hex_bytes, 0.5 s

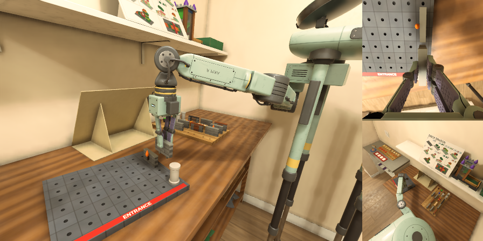R -43 220 496, 0 100 0, 75 0 67, 14. Base. Camera 355, 2 28 96, 100 -6 0

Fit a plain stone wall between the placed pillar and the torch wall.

803802AAE800800800FF1800800800
